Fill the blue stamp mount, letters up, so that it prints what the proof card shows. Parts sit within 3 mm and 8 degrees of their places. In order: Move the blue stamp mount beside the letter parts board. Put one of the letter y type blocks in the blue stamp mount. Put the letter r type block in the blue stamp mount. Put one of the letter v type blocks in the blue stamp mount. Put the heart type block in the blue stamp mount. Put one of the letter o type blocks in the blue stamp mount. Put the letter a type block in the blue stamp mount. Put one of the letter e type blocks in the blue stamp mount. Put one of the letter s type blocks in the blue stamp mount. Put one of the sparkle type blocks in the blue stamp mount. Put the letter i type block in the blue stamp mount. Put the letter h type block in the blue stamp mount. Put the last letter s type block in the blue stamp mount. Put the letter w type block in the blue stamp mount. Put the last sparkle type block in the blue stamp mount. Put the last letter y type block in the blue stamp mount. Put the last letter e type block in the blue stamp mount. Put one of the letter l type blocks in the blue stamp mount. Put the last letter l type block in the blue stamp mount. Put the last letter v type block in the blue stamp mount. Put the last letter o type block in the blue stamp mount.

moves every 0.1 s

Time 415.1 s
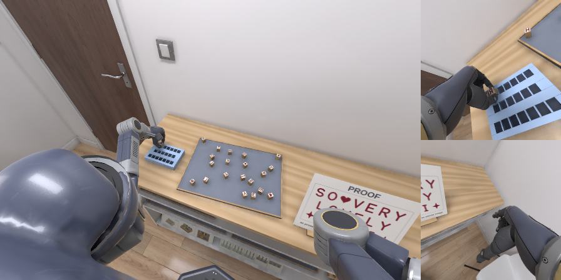C547 R634610235500600500598500519072t515488623i515606624m506544575r490540566l478539560e567600273 L437663394500600500465500406005t516466624i516438625m507455564r490458558l479459552e439625296 E532547

Lt500498500i500502500
Lt500501500i500499500
Lt500502500i500498500
Lt500503500i500497500
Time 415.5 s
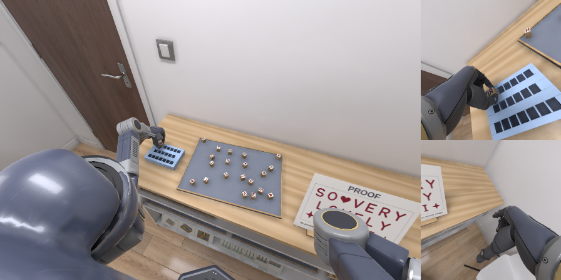C547 R634610235500600500598500519072t515488623i515606624m506544575r490540566l478539560e567600273 L438663394500600500465500406007t516468624i515436625m507455564r490458558l479459552e439625296 E532547

Li500498500
Lt500503500i500500499m500500502r500501502l500500501
Li500501500m500501505r500502503l500500503
L500498499t500502500i500500501m499501507r500503504l500501503
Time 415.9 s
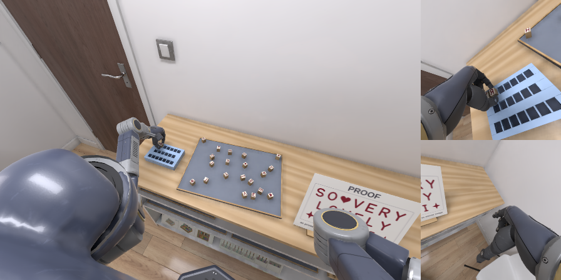C547 R634610235500600500598500519072t515488623i515606624m506544575r490540566l478539560e567600273 L437663394500600500465500406011t516471624i515435625m507456566r490459559l478459554e439625296 E532547

L501489498i500499501r500502503
L503480497500502500500m499500505r500500502l500500502
L514480490500510500500m500500502r500500502l500500502
L526485481500520500500m500500502r500500502
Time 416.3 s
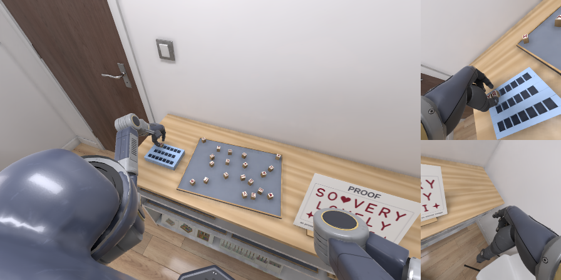C547 R634610235500600500598500519072t515488623i515606624m506544575r490540566l478539560e567600273 L440657393500600500459500409012t515472624i515433626m506457573r490460563l478460557e439625296 E532547

L535492475500527500500r500500502l500500502
L540498472500530500500e501502494
L542500472500531500500r500499502e501502495
L541500472500531500500l501501501e502502498
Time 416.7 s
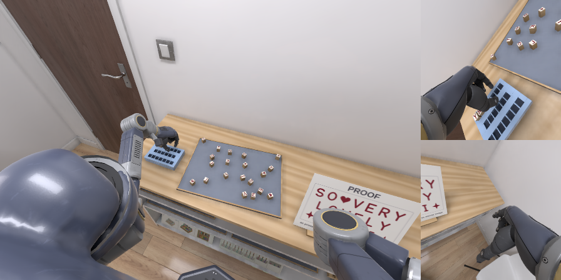C547 R634610235500600500598500519072t515488623i515606624m506544575r490540566l478539560e567600273 L457655382499600501425500434012t515472624i515433626m506457574r490460565l478460558e439626294 E532547

L541501471499531499500l501501501
L541501471499531499500
L541500472500531500500
L541500472500530500500
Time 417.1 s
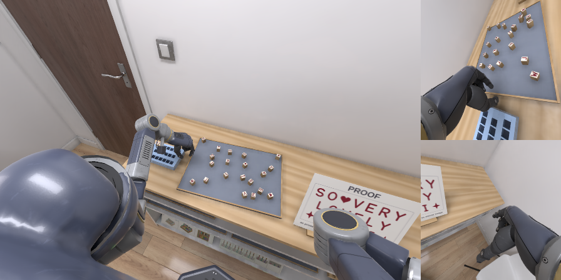C547 R634610235500600500598500519072t515488623i515606624m506544575r490540566l478539560e567600273 L475655370500600501403500475012t515472624i515433626m506457574r490460566l479461559e441627294 E532547

L541500471499530500500
L541500471499530500500
L541500472500531499500
L540501472500531499500e505494516
